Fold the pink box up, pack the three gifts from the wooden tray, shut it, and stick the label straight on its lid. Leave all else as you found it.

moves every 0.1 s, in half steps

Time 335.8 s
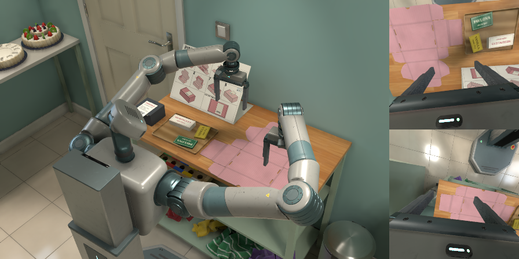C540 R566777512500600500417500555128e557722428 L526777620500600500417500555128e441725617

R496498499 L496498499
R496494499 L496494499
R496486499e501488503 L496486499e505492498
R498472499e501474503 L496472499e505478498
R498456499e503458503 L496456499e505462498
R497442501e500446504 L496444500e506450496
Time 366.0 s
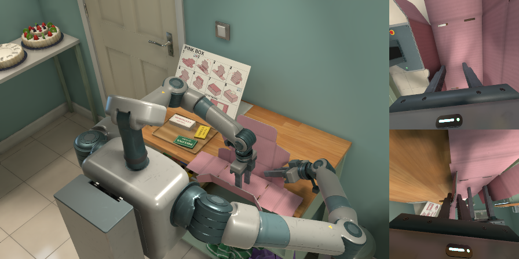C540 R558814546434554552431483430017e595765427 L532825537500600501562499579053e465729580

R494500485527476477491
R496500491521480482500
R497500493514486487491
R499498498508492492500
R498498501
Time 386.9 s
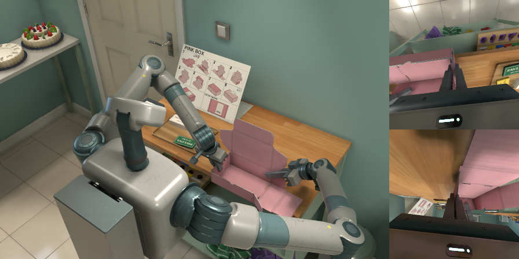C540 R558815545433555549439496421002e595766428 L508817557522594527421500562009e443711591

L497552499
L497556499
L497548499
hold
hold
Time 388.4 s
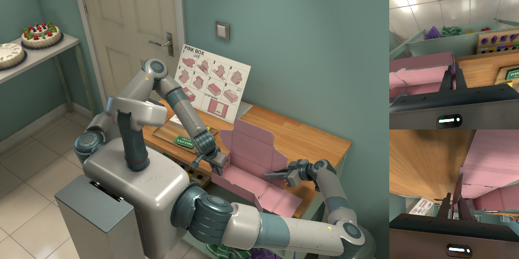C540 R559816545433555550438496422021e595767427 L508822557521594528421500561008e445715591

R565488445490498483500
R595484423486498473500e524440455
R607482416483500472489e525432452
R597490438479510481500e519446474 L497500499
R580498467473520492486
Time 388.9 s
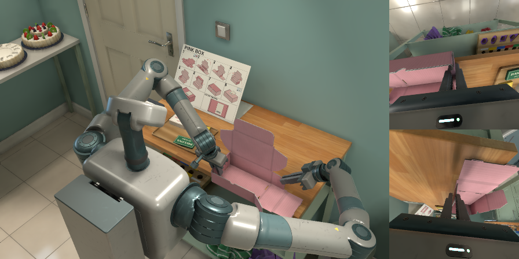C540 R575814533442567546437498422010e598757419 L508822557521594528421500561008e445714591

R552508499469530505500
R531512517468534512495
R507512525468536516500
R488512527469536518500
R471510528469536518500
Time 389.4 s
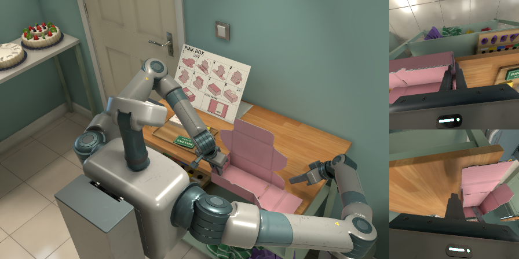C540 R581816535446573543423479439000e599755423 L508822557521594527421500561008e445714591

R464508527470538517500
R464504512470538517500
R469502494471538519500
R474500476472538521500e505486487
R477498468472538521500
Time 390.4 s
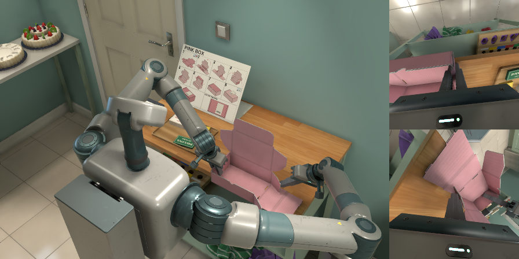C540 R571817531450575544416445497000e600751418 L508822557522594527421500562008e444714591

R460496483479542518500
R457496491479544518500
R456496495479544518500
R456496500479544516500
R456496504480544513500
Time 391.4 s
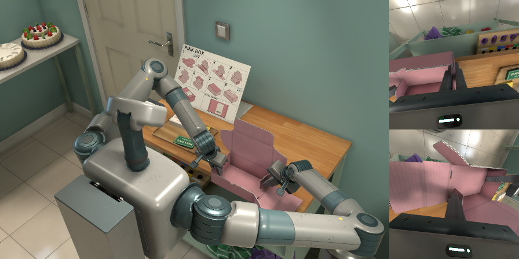C540 R554817534469580552435443550000e601746420 L508822557521594527421500562008e445714591

R475496581508514479500
R487496565
R496498530
R509496470499496507500
R522496416495488518500
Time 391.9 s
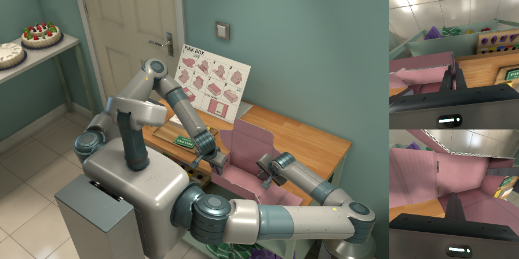C540 R551817544479580556433447552000e600749430 L508822557521594528421500561008e445714591

R536496377492484526500
R541496360490480531500
R543496354490480533500
R539496356490480533500
R519498359492482527500
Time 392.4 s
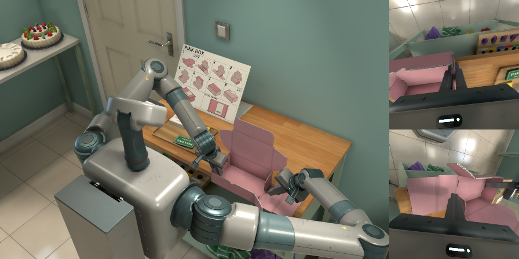C540 R559817518458578547438438548000e601744405 L508822557521594528421500561008e445715591

R492500362493484523500e483482396
R455502369
R427506384
R413508427
R411508476
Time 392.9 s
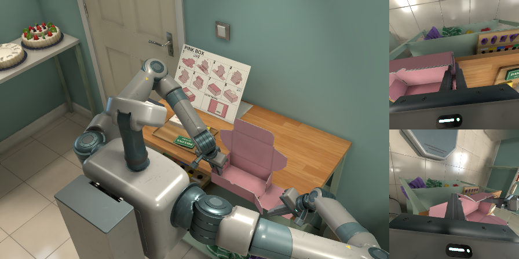C540 R552818495448575542441433546000e597741386 L508822557521594528421500561008e445715591

R422508526
R438506553
R474504555
R512500543
R546496539
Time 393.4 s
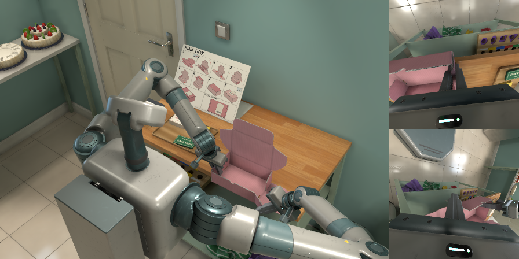C540 R543819501447575541442433546000e599745394 L508822557521594528421500561008e445715591

R564496542e507500532
R563494553e509500546
R555494565
R532492578499500498500
R509488586498500495500
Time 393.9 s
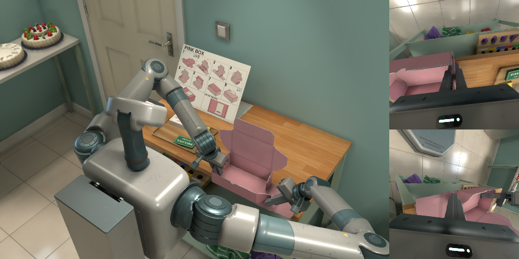C540 R554819511447574541442433546000e600745403 L509822557521594528420500561008e445715591

R482492584493500490500
R461496580489500485500
R443504564487502481500
R427510547487502481500e500492605
R416510524488502483500
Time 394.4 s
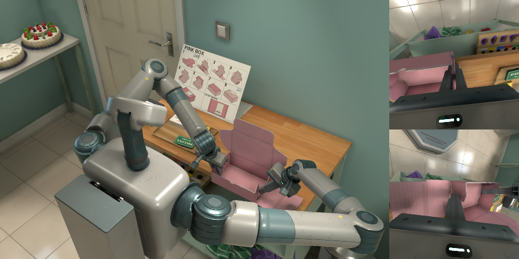C540 R548819526454581535436442550000e601745422 L508823557521594528421500561008e445715591

R415508505493500488500
R435504496
R460500494498500496500
hold
hold
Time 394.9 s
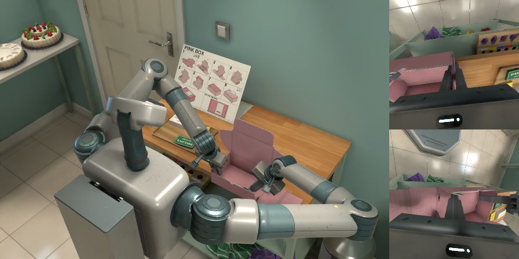C540 R537820526458585533433447552000e601745430 L508822557521594527421500561008e445714591

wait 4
R497500499
hold
hold
R503472531500502496500 L500500500498500501504
R508444562499502492500
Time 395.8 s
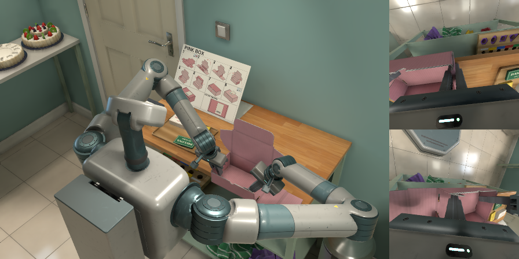C540 R537820526459585533433447553000e601745430 L508822557521594527421500561008e445714591

R503412586499504487500
R492400591498504486500e490440601
R469408594499504483500e481442615
R446428596499504483500e472448626
R425456598499504483500e456462644
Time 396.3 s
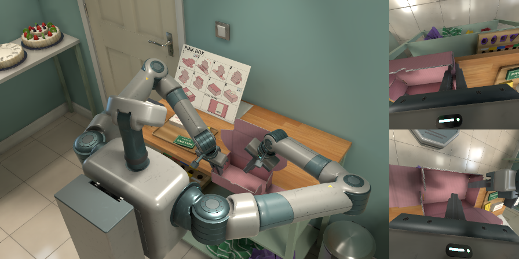C540 R534804544467589532430454555000e599735449 L509822557521594527421500561008e445714591

R414476601499504483500e445472649
R405490601500504485500e436482646
R407498596500504485500
R427518572
R452534545501502493500 L497500497
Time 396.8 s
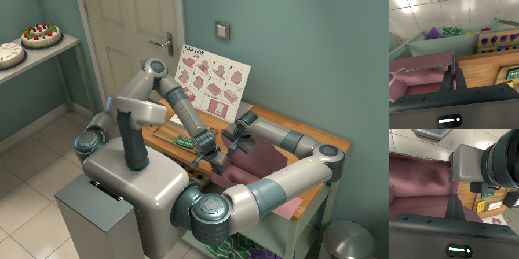C540 R518802562477592532427462557000e587731476 L509822557521594527421500562008e445714591

R478534520
R492522506
R498508501
hold
hold
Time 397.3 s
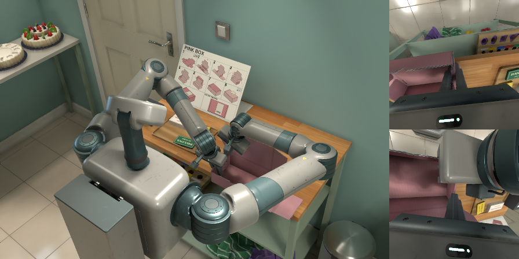C540 R515806565479592533427463557000e585733479 L508822557521594527421500561008e445714591

hold
R499506498
R499514498
R499522498
R499528498
R499534498
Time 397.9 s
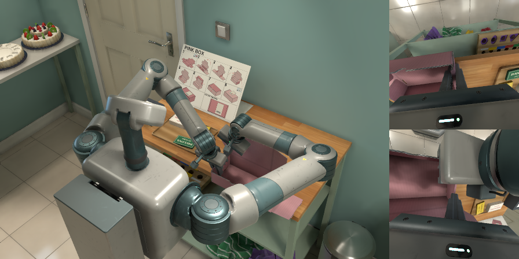C540 R515807565478592533427462557000e585734479 L508823557521594527421500561008e445714591

R499542498
hold
hold
hold
hold
hold
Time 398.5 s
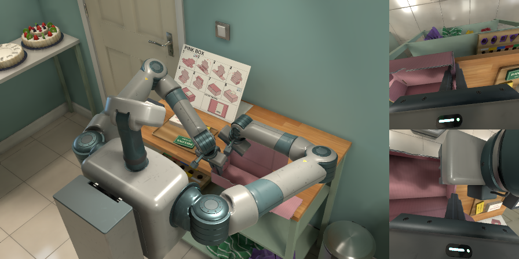C540 R515807565477591534428460556000e585735478 L508823557521594527421500561009e445715591

R501544497
R501546497
hold
hold
hold
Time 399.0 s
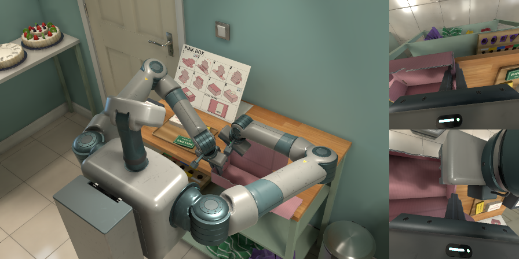C540 R515807565476591534428460556000e585736478 L508823557521594527421500561009e445715591

hold
hold
hold
hold
R499546498
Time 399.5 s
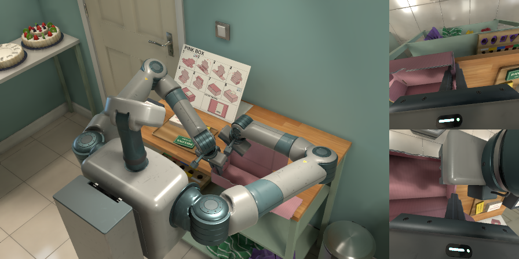C540 R515807565476591534428460556000e585736478 L508823557521594527421500561009e445715591

hold
R499548498
L499498498500500500500
hold
hold
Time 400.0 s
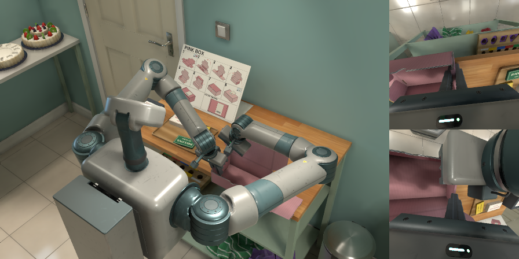C540 R515807565476591534428460556000e585736478 L508823557521594527421500561009e445715591

hold
hold
hold
hold
hold
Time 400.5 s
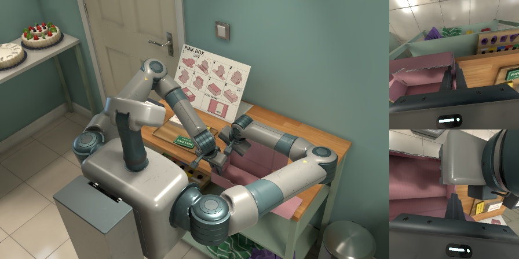C540 R515807565476591534428460556000e585736478 L508823557521594527421500561009e445715591

L499498498500500500504
hold
R499548498
hold
hold
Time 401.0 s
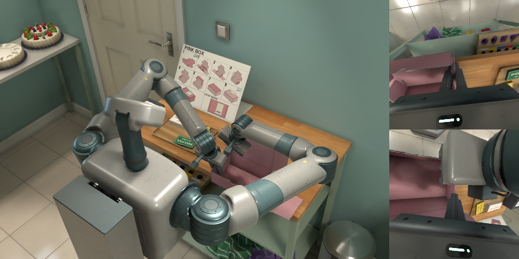C540 R515807565476591534428460556000e585736478 L508823557521594527421500561009e445715591

hold
R499548498
hold
hold
hold
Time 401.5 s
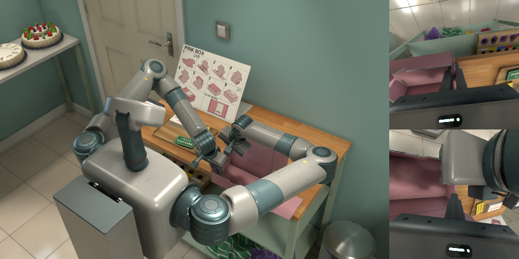C540 R515807565476591534428460556000e585736478 L508823557521594527421500561009e445715591

hold
hold
R499548498
R499550498
hold
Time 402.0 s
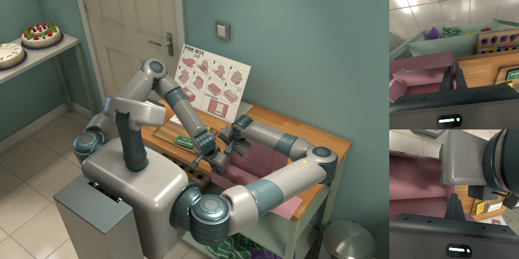C540 R515807565476591534428460556000e585736478 L508823557521594527421500561009e445715591

hold
hold
hold
hold
hold
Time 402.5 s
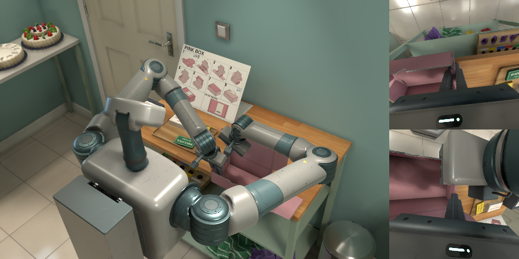C540 R515807565476591534428460556000e585736478 L508823557521594527421500561009e445715591

hold
hold
hold
hold
R499504498e494490511 L499498498500500500490
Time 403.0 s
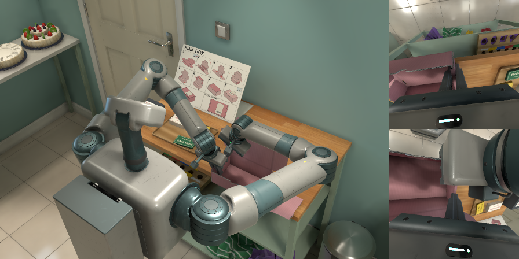C540 R515807565476591534428460556000e585736478 L508823557521594527421500561009e445715591

R504466494e502466504 L499500498
R526450471497500499500e522464471
R555444445502500504500e548468424
R579458417502498510500e565484384
R593480402504496514500 L498500496500500500500
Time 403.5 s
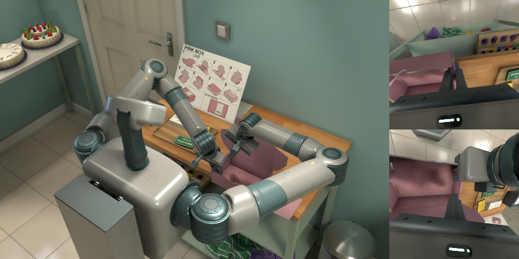C540 R523801557475591533428459556000e590731470 L508823557521594527421500561009e445714591

R597494398503496516500
R599500397503496516500
R600504399503496516500
R599502397503496516500e533512348
R599504397503496516500
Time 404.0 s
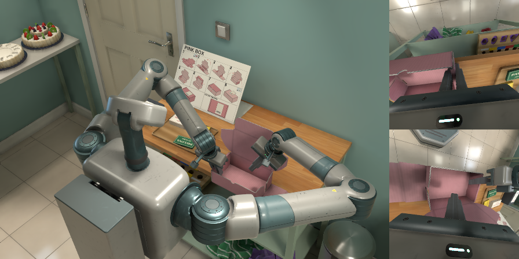C540 R543801538464587535432450553000e601734440 L508823557521594527421500562009e445715591

R599504397503496516500
R596510396502496514500
R593516393504496514500
R586526392505498511500
R580538388505498511500e487512377
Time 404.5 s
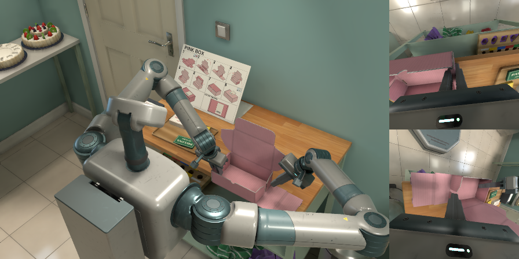C540 R561803518455582536436442551000e603737412 L508823557521594527421500562009e445715591

R573548387504500509500
R566556386506500508500
R562562387505500507500
R559568391505500507500
R555584406
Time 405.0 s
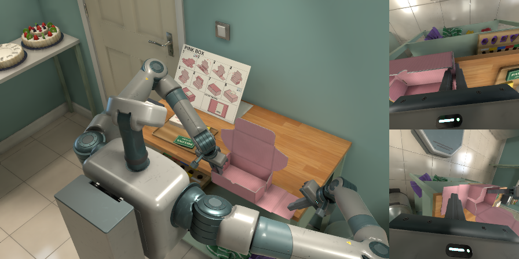C540 R575815497450578539439437548000e598739390 L508823557521594527421500561009e445715591

R544600426502500504500
R512610468
R481600506e504538533
R460548529
R458482534499500498510
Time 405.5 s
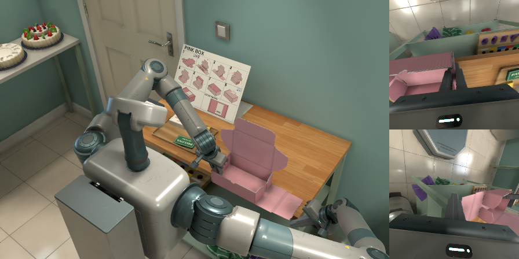C540 R575832493449576539440436548000e597744389 L509823557521594527421500562009e444715591

R470420531
R476384530501500497537
R476376539499498498500
R479384542495500493524
R479400546490502483500
